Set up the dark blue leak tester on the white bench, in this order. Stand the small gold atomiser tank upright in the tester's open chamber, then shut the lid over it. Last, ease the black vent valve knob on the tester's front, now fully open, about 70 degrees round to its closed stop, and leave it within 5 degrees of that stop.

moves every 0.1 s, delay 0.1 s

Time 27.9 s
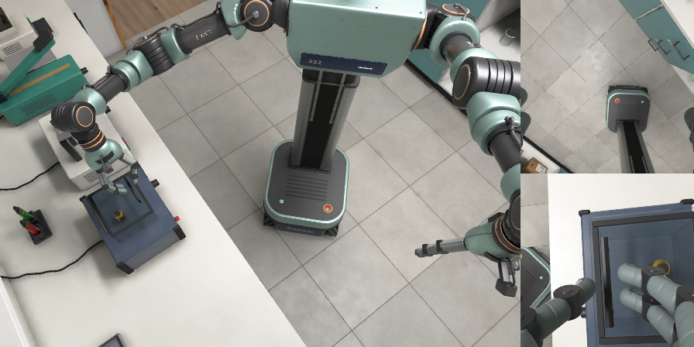C564 R410740354529589464417506445025t500479645i512520647m488521647e424712445 L591678291500600501401500516126t500575645i512426647m488426647e604647365

R527486477485508493500m500501500
R530493478485508492500
R532498481485508492500
R534503484485508491500
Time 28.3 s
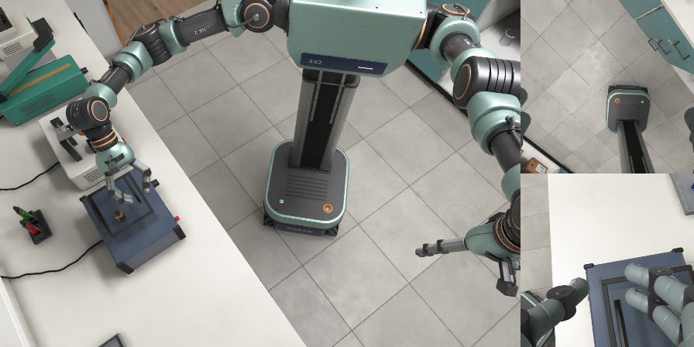C564 R422735344533576443411504454030t500476645i512523647m488523647e422709454 L591678291500600501401500516126t500575645i512426647m488426647e604647365

R534506488486508491500
R531510492487508491500
R529513495487508491500
R526515500487509491500
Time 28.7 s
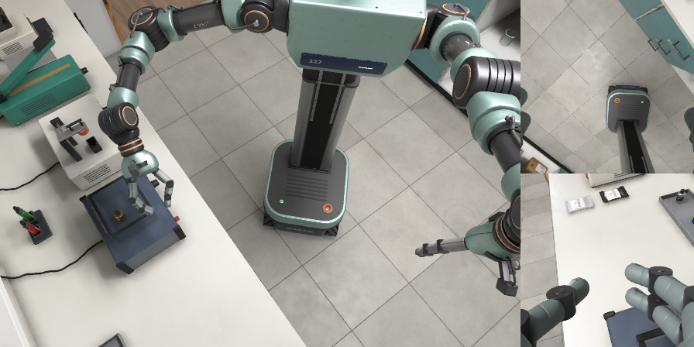C564 R436739338534558426407508464030t500476645i512523647m488523647e421704462 L591678291500600501401500516126t500575645i512426647m488426647e604647365

R523517504488509492500
R519519509489510492500
R515522514488511491500
R509524519489512492500
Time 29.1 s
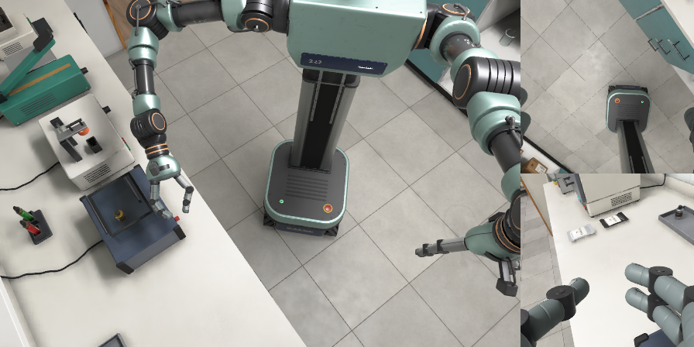C564 R445747339528540413404516476030t500476645i512523647m488523647e421702468 L591679291500600501401500516126t500575645i512426647m488426647e604647365

R504524522490513493500
R501523526491514493500
R498524530492515493500
R496524531494516494500
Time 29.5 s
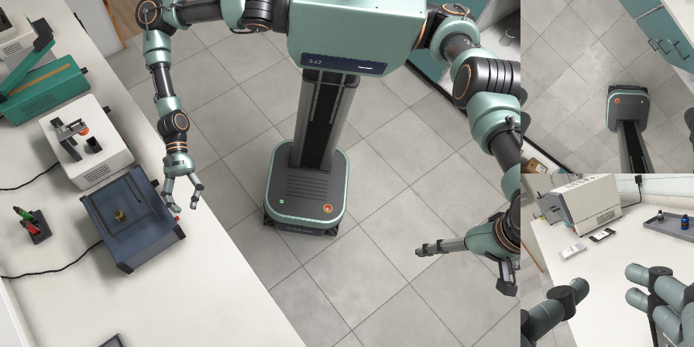C564 R445758349512524404403525494030t500476645i512523647m488523647e427711478 L591678291500600501401500516126t500575645i512426647m488426647e604647365

R494523530495517495500
R493522532496518495500
R492520532497518495500
R490519531498518495500
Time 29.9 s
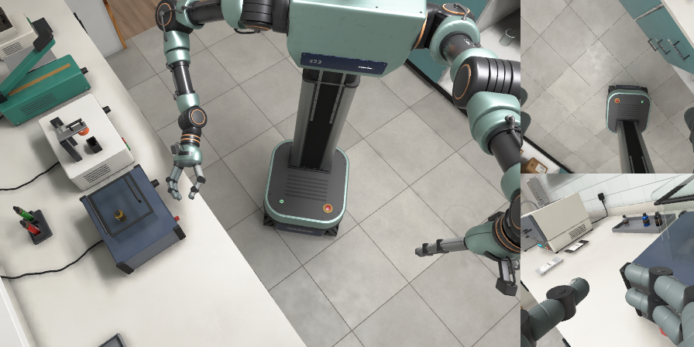C564 R442767360491517402406532514030t500476645i512523647m488523647e435721488 L591679291500600501401500516126t500575645i512426647m488426647e604647365

R488519531498518496500
R487519530498518496500
R486518529499518496500
R485518528499518495500
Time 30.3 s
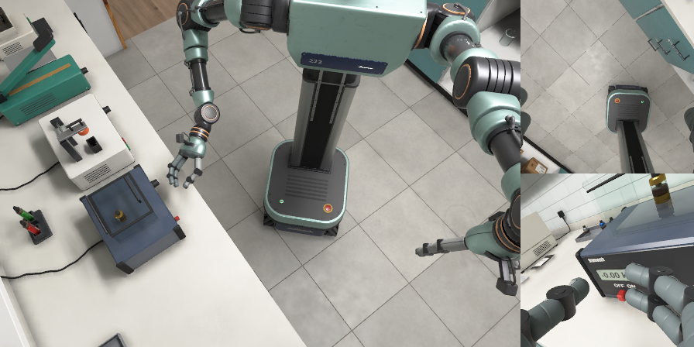C564 R435777375463516409418540540030t500476645i512523647m488523647e451731500 L591679291500600501401500516126t500575645i512426647m488426647e604647365

R483518526499518495500
R482517524500517496500
R483515521500515497500
R487511515500512497500
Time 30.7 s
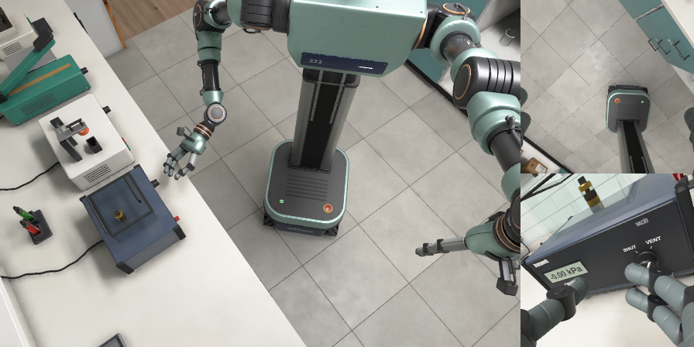C564 R427785387442519421434545560030t500476645i512523647m488523647e460736502 L592679291500600500401500516126t500575645i512426647m488426647e604647365

R492507509500508498500
R496503505
R500500502500501500500
hold
